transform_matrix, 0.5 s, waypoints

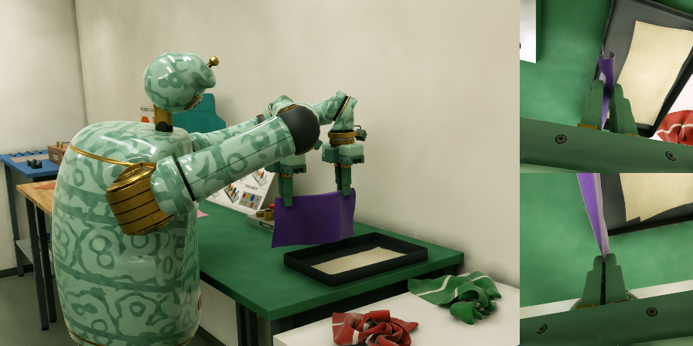R 369 134 1014, 0 0 -100, 53 -85 0, 2. L 520 223 1014, 1 0 -100, 53 -85 0, 9. Base. Camera 312 -1280 1336, 0 98 -17, 100 -1 -5
right matrix: 0.848 0.529 0.000 0.369 0.529 -0.848 0.001 0.134 0.001 -0.001 -1.000 1.014; gripper: 0.002
left matrix: 0.845 0.534 0.005 0.520 0.534 -0.845 -0.002 0.223 0.003 0.004 -1.000 1.014; gripper: 0.009
base: 0.000 0.000 0.000

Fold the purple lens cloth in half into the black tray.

right matrix: 0.849 0.529 0.003 0.406 0.529 -0.849 0.003 0.154 0.004 -0.001 -1.000 1.003; gripper: 0.000
left matrix: 0.845 0.535 0.008 0.556 0.535 -0.845 -0.001 0.242 0.006 0.005 -1.000 1.003; gripper: 0.005
